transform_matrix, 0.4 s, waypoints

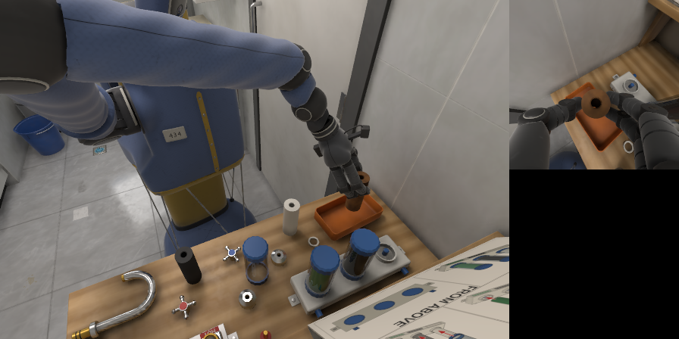R 579 306 979, 39 42 -82, 73 -69 0, 34, tips 0 -28 176, 15 27 178, -15 29 178. Base. Camera 879 -151 1530, -62 32 -71, 49 87 -4
matrix: 0.564 0.727 0.393 0.579 0.597 -0.687 0.415 0.306 0.571 0.000 -0.821 0.979; gripper: 0.034; thumb: 0.000 -0.028 0.176; index: 0.015 0.027 0.178; middle: -0.015 0.029 0.178
base: 0.000 0.000 0.000

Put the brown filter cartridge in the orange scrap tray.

matrix: 0.563 0.727 0.393 0.579 0.597 -0.687 0.415 0.304 0.571 0.001 -0.821 0.939; gripper: 0.019; thumb: 0.000 -0.020 0.173; index: 0.015 0.021 0.176; middle: -0.015 0.020 0.176
base: 0.000 0.000 -0.001
